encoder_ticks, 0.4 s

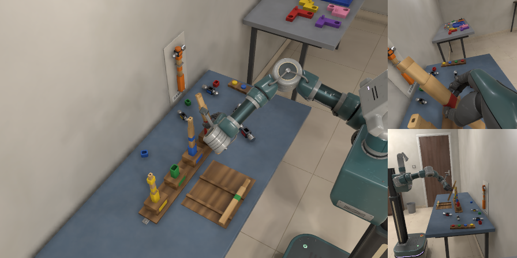R joints 105 1 -119 82 -112 108 19, 629 -28 246, 74 -21 -64, -27 -96 0, 24, tips 15 28 124, 24 67 125, 6 67 125, -10 42 56, -22 42 51. Torso joints 614. Base. Camera 96 801 1304, 39 -54 -74, -83 -55 -4
3238,2063,690,2976,779,3274,2260,24,15,28,124,24,67,125,6,67,125,-10,42,56,-22,42,51,614,0,0,2048

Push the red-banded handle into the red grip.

3298,2210,570,3161,463,3140,2351,9,17,55,114,22,53,121,5,54,120,-11,42,57,-21,42,51,613,0,0,2048
